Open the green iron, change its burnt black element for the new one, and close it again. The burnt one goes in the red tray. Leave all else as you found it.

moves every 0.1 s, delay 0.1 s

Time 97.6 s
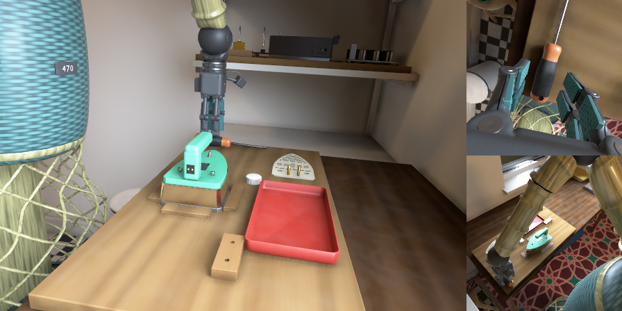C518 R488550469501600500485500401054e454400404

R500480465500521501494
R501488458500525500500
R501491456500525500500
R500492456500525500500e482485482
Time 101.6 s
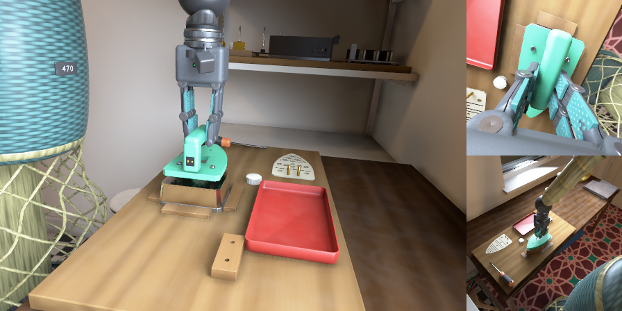C518 R487536391501600499401501516025e425378377

hold
R500499500
hold
R500497500
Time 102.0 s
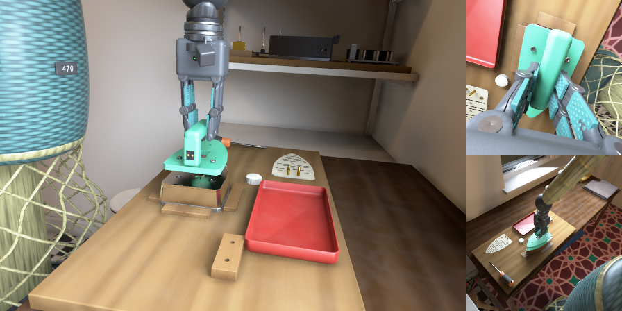C518 R487535391501600499401501516025e423376377

R503492496499497500500e496499490
R507488489500493500500e494500481
R512491478500487501500e496505470
R517495470500481500500
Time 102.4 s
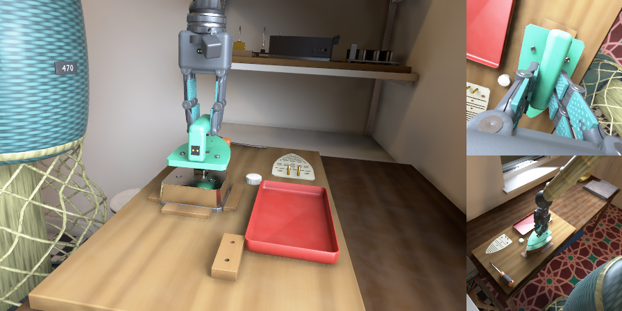C518 R489531388501600499400501508025e421376373

R520499465500478500500
R521501464500478500500
R521501464500477500500
R521501464500477500500e501521456
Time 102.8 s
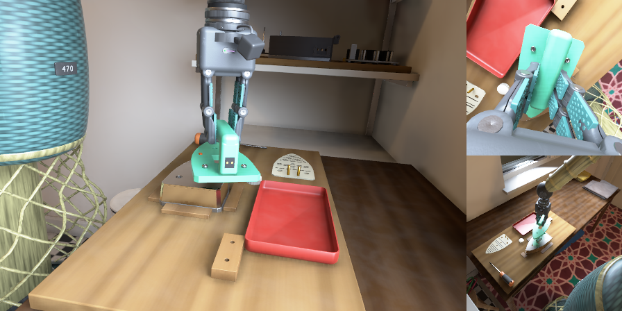C518 R498531373500600500403500476025e421382354

R521501463500477500500e501523456
R521501463499477499500e500523460
R521501464499477499500e500524463
R521501465500477500500e500525466
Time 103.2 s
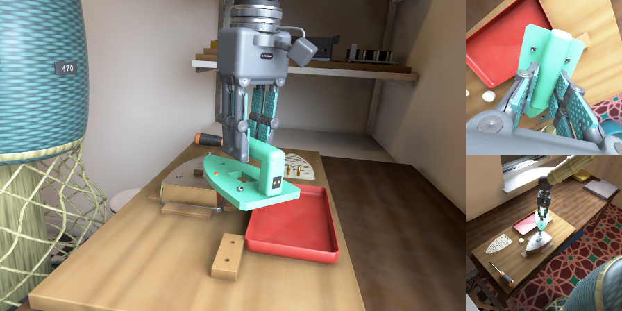C518 R506532358500600500415500447025e421392335

R521501464500477500500e500525468
R521502464500477499500e500525470
R521501464500477499500e500525473
R521501464499477500500e501526475
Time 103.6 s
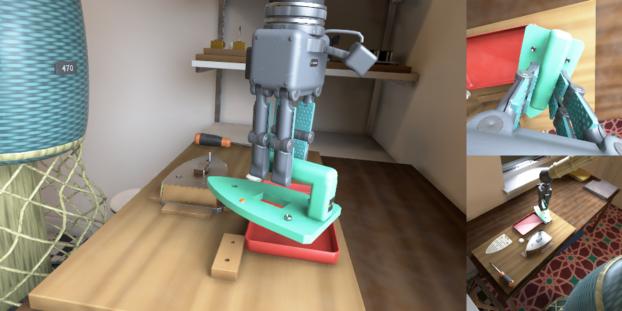C518 R516533340500600500443500418025e421403320

R521503465499477500500
R520508466500478499500
R517520471500481499500
R513532478499486499500
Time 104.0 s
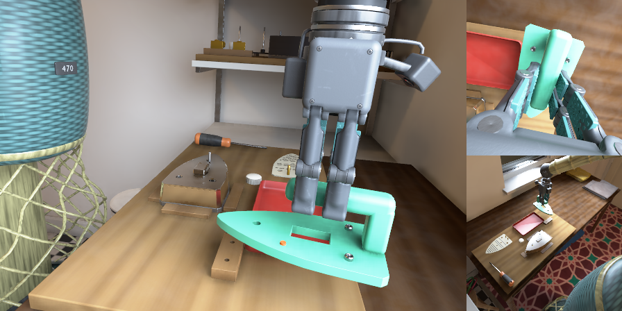C518 R525536325500600500473500404025e422416310

R508534489499492499500e513523493
R503528497
R499518501500499500500
R499508501
